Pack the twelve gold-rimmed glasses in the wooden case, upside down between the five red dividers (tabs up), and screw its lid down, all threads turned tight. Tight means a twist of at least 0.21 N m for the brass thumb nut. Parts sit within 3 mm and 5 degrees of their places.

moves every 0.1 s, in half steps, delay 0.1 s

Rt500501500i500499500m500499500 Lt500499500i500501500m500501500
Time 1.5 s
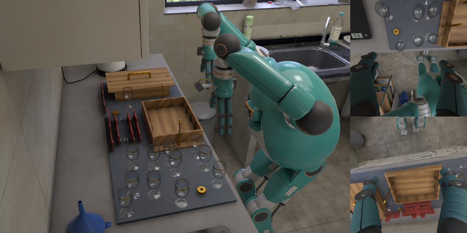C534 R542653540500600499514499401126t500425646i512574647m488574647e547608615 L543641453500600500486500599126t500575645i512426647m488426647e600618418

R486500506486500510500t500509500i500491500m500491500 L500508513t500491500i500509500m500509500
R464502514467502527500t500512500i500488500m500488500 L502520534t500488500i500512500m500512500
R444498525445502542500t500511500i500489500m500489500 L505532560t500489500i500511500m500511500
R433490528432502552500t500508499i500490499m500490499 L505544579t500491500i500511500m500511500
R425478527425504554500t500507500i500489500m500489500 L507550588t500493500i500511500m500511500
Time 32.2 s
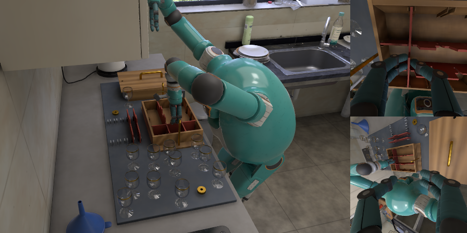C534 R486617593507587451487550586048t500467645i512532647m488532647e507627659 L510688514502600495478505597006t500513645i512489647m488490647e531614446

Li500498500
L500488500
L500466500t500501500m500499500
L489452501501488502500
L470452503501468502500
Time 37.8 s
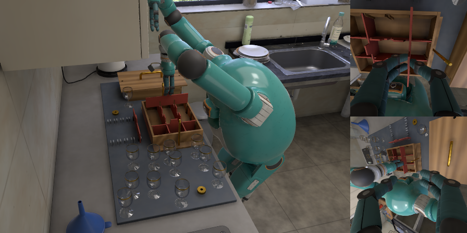C534 R487617593507587451487550586048t500467645i512532647m488532647e507627659 L502673546501600495477505597000t500509645i512492646m488493647e521608476

hold
L500504500
L500508500496498499500
L498510499
L499510502
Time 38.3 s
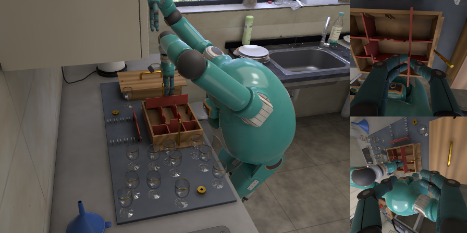C534 R487617593507587451487550586048t500467645i512532647m488532647e507627659 L502674546502600494477506597000t500509645i512492646m488493647e521608476

L500512500
L500514500
L500524500
L500536500
L500544500
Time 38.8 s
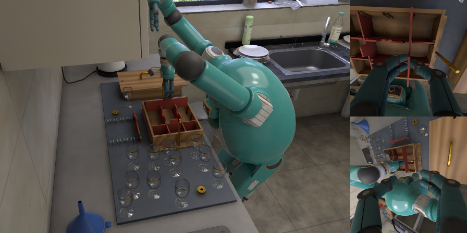C534 R487617593507587451487550586048t500467645i512532647m488532647e507627659 L502679546502600494476506597000t500509645i512492646m488493647e520610477

L500544500
L500534500e494506505
L500520500
L500510500
hold
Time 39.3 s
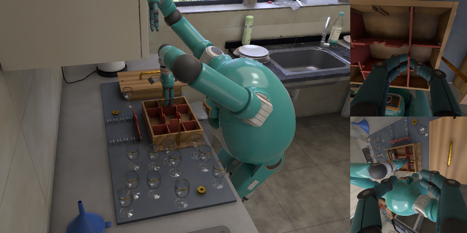C534 R487617593507587451487550586048t500467645i512532647m488532647e507627659 L502687546502600494476506597000t500508645i512492646m488493647e517613477

hold
L500500500
hold
hold
hold
L500500500
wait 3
Lt500491496i500508496m500509496
Lt500497499i500503499m500503499
Lt500501500i500499500m500499500
Lt500502500i500498500m500498500
Lt500503500i500497500m500497500
Li500497500m500497500
Lt500502500
Li500498500m500497500
L500498500t500501500
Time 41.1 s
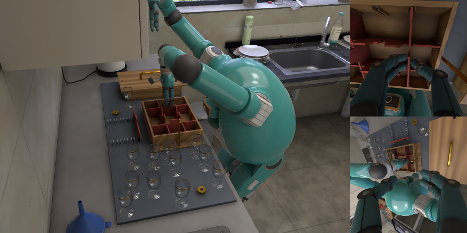C534 R486617593507587451487550586048t500467645i512532647m488532647e507627659 L502687546502600494476506597007t500513645i512488647m488489647e517613477

L500482500t500501500i500499500
L498462499
L488452490501482502500
L473456477503460503500
L455472463503438503500
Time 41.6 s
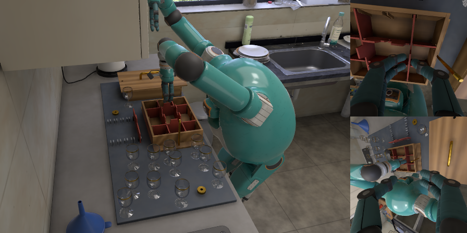C534 R487617593507587451487550586048t500467645i512532647m488532647e507627659 L501679544501600495468505594009t500514645i512487647m488487647e519610476

L441490453505420504500e515490471
L435500451505412504500e514492473
L436500449505410504500e511496476
L436500449503410503500e507498483
L435500451501410502500e504498493
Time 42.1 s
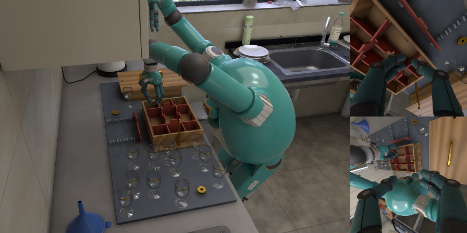C534 R486617593507587451487550586048t500467645i512532647m488532647e507627659 L483677531500600500408500539009t500514645i512487647m488487647e523608468

L437500454499414502500e500500500
L442502457500420500500e497502503
L459508469500442500500
L477518480499466502500
L490516493499484502500
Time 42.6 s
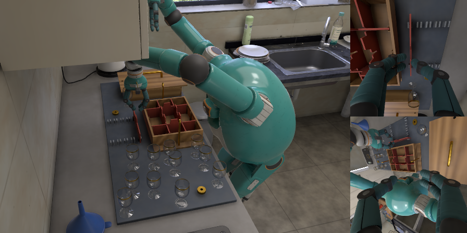C534 R486617593507587451487550586048t500467645i512532647m488532647e507627659 L471678521501600500402501481009t500514645i512487647m488487647e523608468

hold
hold
L500500500
L500502500
L500514500
L501526502500502500500
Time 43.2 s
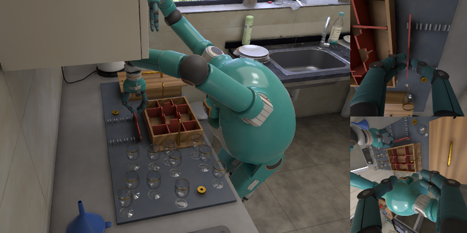C534 R486617593507587451487550586048t500467645i512532647m488532647e507627659 L470680521500600500403500476009t500514645i512487647m488487647e522609468

L501532502
L501530502
L499528502
L500524500t500497500i500503500m500504500
L500516500t500496500i500505500m500505500
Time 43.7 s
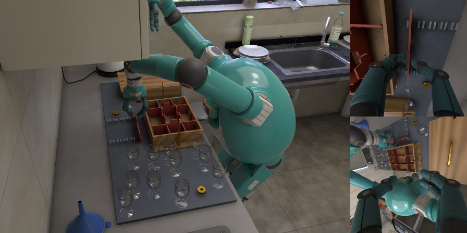C534 R486617593507587451487550586048t500467645i512532647m488532647e507627659 L470688521500600500403500477009t500514645i512487647m488487647e521612468

Lt500496500i500505500m500505500
Lt500496500i500505500m500506500
L500498500t500499500i500501500m500501500
L500484500t500495498i500504498m500504498
L500464500t500490495i500507496m500507496
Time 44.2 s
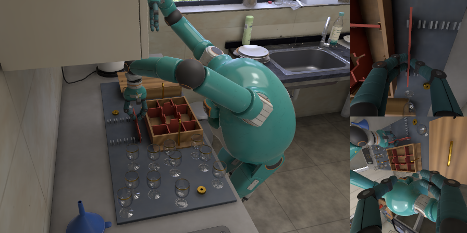C534 R486617593507587451487550586048t500467645i512532647m488532647e507627659 L470689521500600500403500477002t500510646i512491647m488492647e520612468

L500440500t500487493i500510495m500509495
L502424501t500488494i500509496
L500408500500502500500i500509496m500509496e521470513
L504404501500506500500
L520432504498524499500e513486498
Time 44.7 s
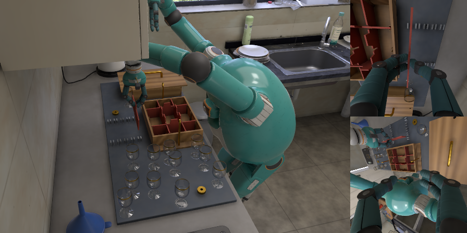C534 R486618593508587451487550586048t500467645i512532647m488532647e507627659 L470670521499600500402500478000t500509645i512492646m488493646e524607469

L538468507498544499500e505504478
L546492508501556498500
L548500508501560498500
L547500510500560500500
L548502513500560500500
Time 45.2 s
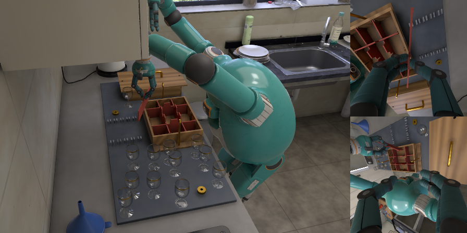C534 R486617593507587451487550586048t500467645i512532647m488532647e507627659 L480663523500600500403500523000t500509645i512492646m488493646e527606465

L546500512500560500500
L546500512499560498500
L547500510499560498500e505500489
L548502513499560498500e505498491
L548500515499560498500
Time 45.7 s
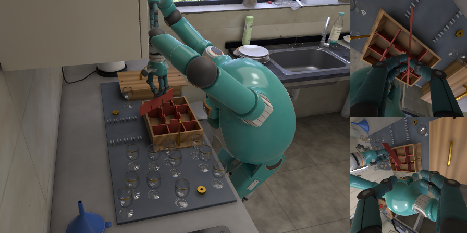C534 R486617593507587451487550586048t500467645i512532647m488532647e507627659 L493663526500600499430500571000t500509645i512492646m488493646e528607460

L546500512497558497500
L545502512497554497500
L540506512497550497500
L527522508496534499500
L513538504498516499500
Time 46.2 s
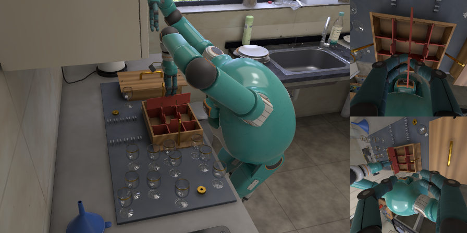C534 R486617593507587451487550586048t500467645i512532647m488532647e507627659 L505664530501600496473504596000t500509645i512493646m488493646e527608460

L504544501e492510500
L500538500
L500522500500500500500
hold
hold
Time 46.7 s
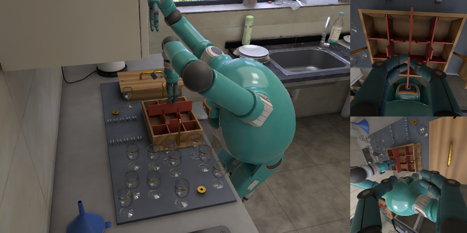C534 R486617593507587451487550586048t500467645i512532647m488532647e507627659 L506673530501600496477504597000t500509645i512492646m488493646e525610460

hold
L500504500498500501500
L500508500
L499510502498500501500
L498510499
L500512500
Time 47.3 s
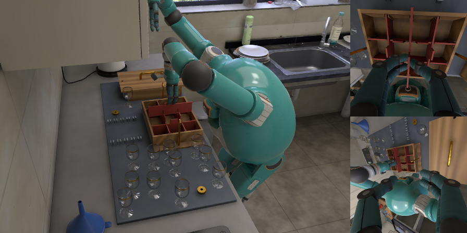C534 R486617593507587451487550586048t500467645i512532647m488532647e507627659 L506675530500600494477506597000t500509645i512493646m488493646e525610461

L500514500
L500526500
L500538500
L500544500
L500542500
